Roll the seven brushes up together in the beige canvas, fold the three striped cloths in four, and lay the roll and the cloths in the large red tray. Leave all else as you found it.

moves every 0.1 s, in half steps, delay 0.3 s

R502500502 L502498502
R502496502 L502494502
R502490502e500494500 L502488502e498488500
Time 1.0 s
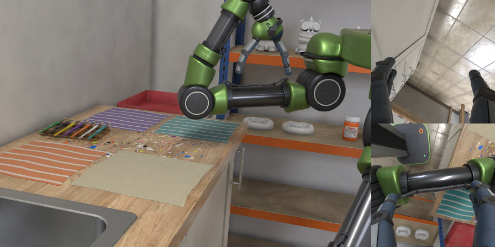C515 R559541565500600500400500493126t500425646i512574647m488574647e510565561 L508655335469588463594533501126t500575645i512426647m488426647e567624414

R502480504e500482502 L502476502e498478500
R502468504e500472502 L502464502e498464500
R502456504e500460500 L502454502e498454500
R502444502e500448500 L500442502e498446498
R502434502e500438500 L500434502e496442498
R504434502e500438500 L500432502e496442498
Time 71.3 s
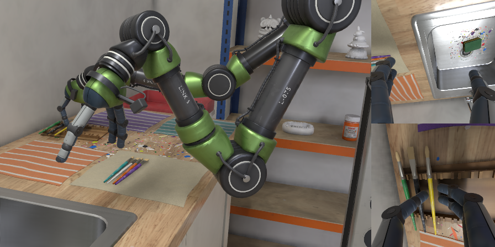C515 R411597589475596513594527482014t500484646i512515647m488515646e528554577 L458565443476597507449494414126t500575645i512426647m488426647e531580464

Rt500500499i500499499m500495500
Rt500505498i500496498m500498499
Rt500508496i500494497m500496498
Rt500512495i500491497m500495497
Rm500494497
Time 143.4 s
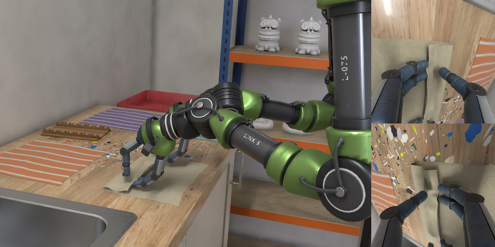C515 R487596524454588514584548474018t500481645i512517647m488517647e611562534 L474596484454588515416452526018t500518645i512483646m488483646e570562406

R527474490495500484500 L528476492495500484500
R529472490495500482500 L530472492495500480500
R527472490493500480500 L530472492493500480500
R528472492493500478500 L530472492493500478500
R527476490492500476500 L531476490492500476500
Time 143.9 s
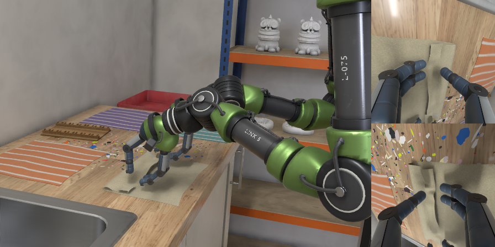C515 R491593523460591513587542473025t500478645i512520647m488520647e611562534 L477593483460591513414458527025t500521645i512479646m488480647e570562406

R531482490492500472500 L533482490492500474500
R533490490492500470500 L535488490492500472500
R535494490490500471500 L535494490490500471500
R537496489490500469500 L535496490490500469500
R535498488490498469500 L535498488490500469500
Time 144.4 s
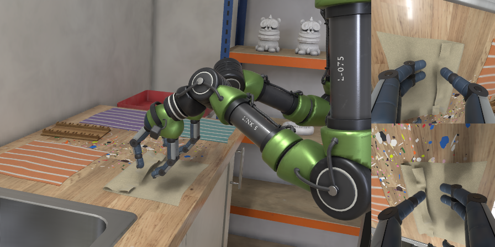C515 R497588521474596508592527471025t500478645i512520647m488520647e607563533 L483588481474596508408473528025t500521645i512479646m488480647e568563409

R529498490492498474500 L529498490492500472500
R522498493495500480500 L522498493495500480500
hold
hold
R504500500 L504498500498500498500
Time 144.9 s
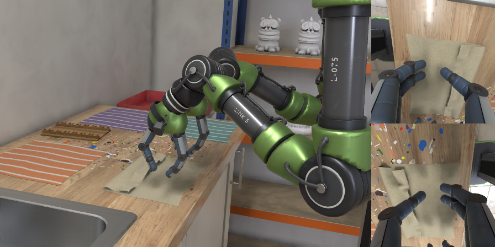C515 R503588519493600502595507470025t500478645i512520647m488520647e602564531 L490588479493600502405493529025t500521645i512479646m488480647e565564413

hold
hold
hold
R510504495t500502500i500498500m500498500 L508506495t500499500i500501500m500501500
R516510493500500498500t500506499i500495499m500495499 L515512491t500494498i500505499m500505499
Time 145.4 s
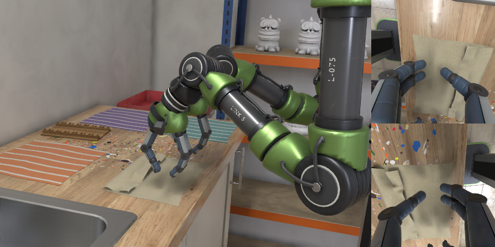C515 R505587518500600500595500470025t500478645i512520647m488520647e600564531 L492587478500600500404500530025t500521645i512479646m488480647e564564415

R523518490t500502499i500498499m500498499 L521518489500500498500t500498500i500502500m500502500
R523522488t500499500i500501500m500501500 L523520488t500493497i500506498m500506498
R523526490498500498500t500498501i500502501m500502501 L523526490t500502501i500499500m500499500
R519530491 L520530493500500498500i500499501
R514530493 L514530495m500497501
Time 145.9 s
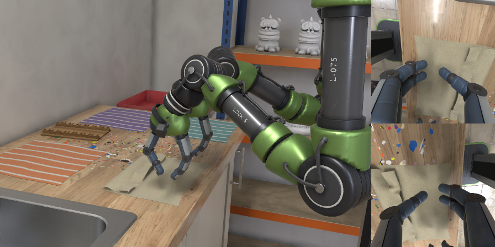C515 R507589518501600500595499470018t500482645i512517646m488517646e602564531 L494589477500600500404500530019t500518644i512482646m488482646e565564413

R508530495 L510530497
R504526498 L504526498
R504524500 L504522498
R502518500 L502518498
R502514500 L502516500
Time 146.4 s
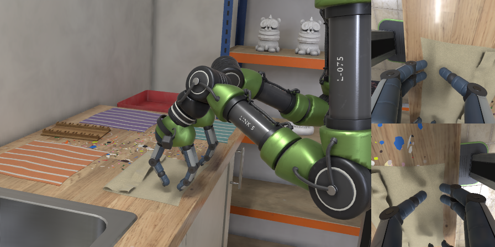C515 R510595516502600499595498470022t500480646i512519647m488519647e606563533 L497595476502600499404502530021t500520645i512481647m488482646e568563409

hold
R502506500 L502506500
hold
hold
Rt500504500i500495500m500495500 Lt500497501i500504500m500503501
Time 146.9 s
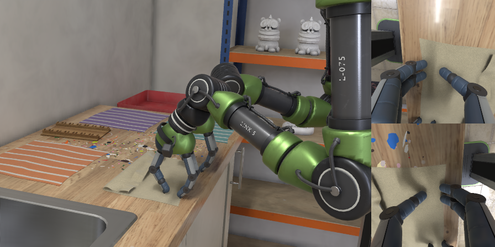C515 R511599516501600499595498470022t500480646i512519647m488519647e607563533 L497599476502600499404502530021t500520645i512481647m488481646e569563408

Rt500505500i500494500m500494500 Lt500496500i500505500m500504500
Rt500505500i500494500m500494500 Li500505500m500505500
Rt500505500i500494500m500494500 Lt500495500i500505500m500506500
Rt500505500i500494500m500494500 Li500505500m500505500
Rt500505500i500494500m500494500 Lt500496500i500505500m500505500
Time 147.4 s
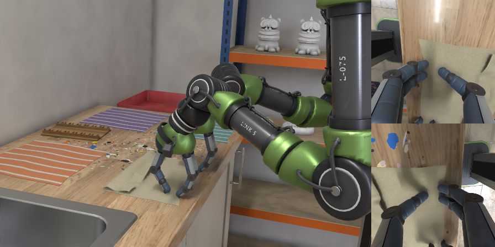C515 R511599516501600499595499470014t500484645i512515647m488515647e608563533 L497599476501600500404501530015t500517645i512485647m488484647e569563408

Rt500505500i500494500m500494500 Lt500496500i500505500m500505500
Rt500505500i500495500m500494500 Lt500496500i500505500m500505500
Rt500505500i500495500m500494500 Li500504500m500505500
Rt500505500i500495500m500495500 Lt500497501i500504500m500505500
Rt500505500i500495500m500495500 Lt500496500i500505500m500505500
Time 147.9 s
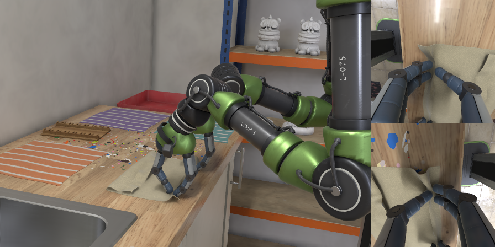C515 R511599516501600499595499470000t500491645i512507647m488507647e608563533 L497599476501600500404501530002t500511645i512492646m488491647e569563408

Rt500503499i500498499m500498499 Lt500496500i500505500m500505500
Rt500507497i500494497m500494497 Lt500499500i500502500m500503500
Rt500510495i500491496m500491496 Lt500496498i500503498m500504498
Rt500511495 Lt500492496i500506497m500507496
Lt500490496i500507497m500508496
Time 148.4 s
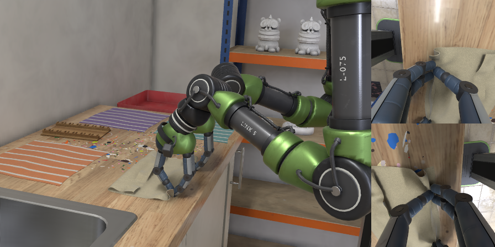C515 R511598516501600499595499470000t500493647i512504648m488504648e607563533 L497599476501600500404501530000t500508646i512496647m488495647e569563408

hold
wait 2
R500502500t500514493i500488494m500488494 L500502498t500486493i500510495m500511495
R500498500t500519490i500484492m500484492 L500498498t500481490i500514493m500515493
R500490502502500502500 L500492500500500502500m500516492
R498482502t500518490 L498484500i500514493
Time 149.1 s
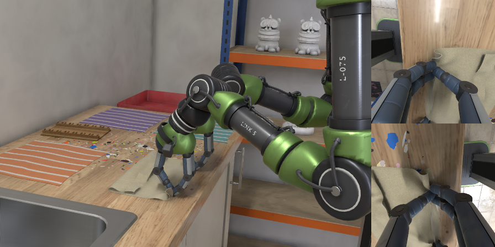C515 R511599516501600499595498470000t500495645i512503647m488502647e608563533 L497599476501600500404501530000t500507645i512497647m488496647e569563408

R498476502m500485492 L498478500
R496474500500500502500 L496474500500500502500
R494474500 L496474502
R494476502 L494474502
R492478503 L492476503
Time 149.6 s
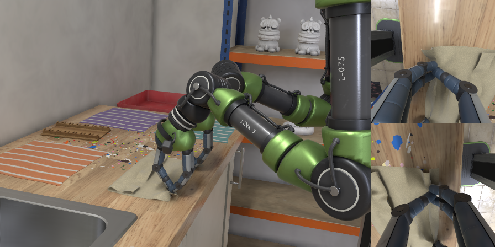C515 R510596516501600500595499470000t500497645i512501646m488501647e607563533 L497596476500600500404500530000t500507645i512499646m488497647e569563408

R492478503 L492478503
R492480503 L492482503
R494484502t500498501i500503500m500503500 L494486502
hold
Rt500498501i500503500m500503500
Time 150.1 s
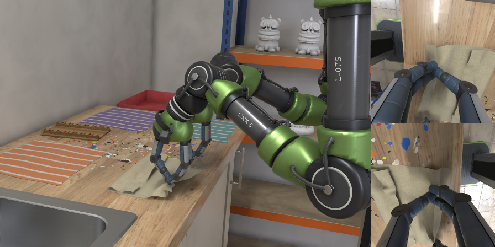C515 R508591517500600500595500470000t500497645i512501646m488501647e604564532 L495591476500600500404500530000t500507645i512499646m488497647e567563410

hold
Rt500500499i500499500m500500499 L502498500
Rt500501499m500499499
Rm500498499
Rt500502499i500498499
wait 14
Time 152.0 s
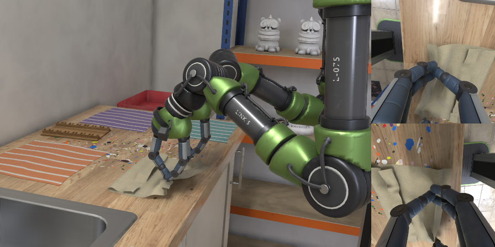C515 R508590517500600500595500470000t500496645i512504646m488504646e603564532 L494590477500600500404500530000t500507645i512499646m488497647e566564412

hold
hold
hold
hold
hold
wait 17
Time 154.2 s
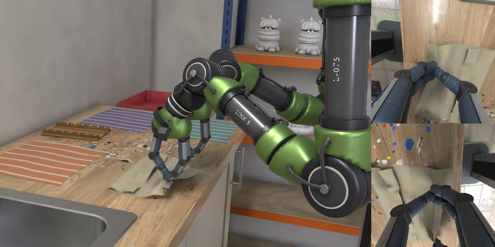C515 R508590517500600500595500470000t500496645i512504646m488504646e603564532 L494590477500600500404500530000t500507645i512499646m488497647e566564412

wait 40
Ri500499499
Rt500501499
Rm500498499
hold
hold
Rt500502500
hold
hold
hold
Rt500501499
hold
hold
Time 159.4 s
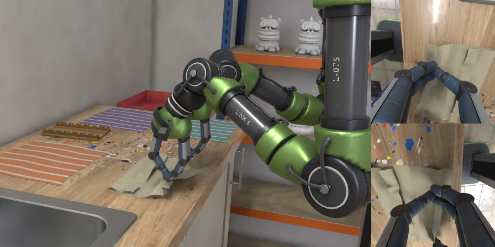C515 R508590517500600500595500470000t500496645i512504646m488503646e603564532 L494590477500600500404500530000t500507645i512499646m488497647e566564412

hold
hold
hold
hold
Ri500498500
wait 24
Ri500498499
hold
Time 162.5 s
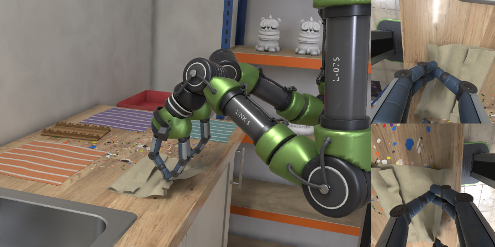C515 R508590517500600500595500470000t500495644i512503646m488503646e603564532 L494590477500600500404500530000t500507645i512499646m488497647e566564412

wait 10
R502500496500502500500
R504502494500506500500t500498500i500502500m500501500
R503506492500510498500t500490501i500510501m500510501
R503510492500512498500t500483501i500515500m500515500
R504514494500512498500t500484501i500516501m500516501
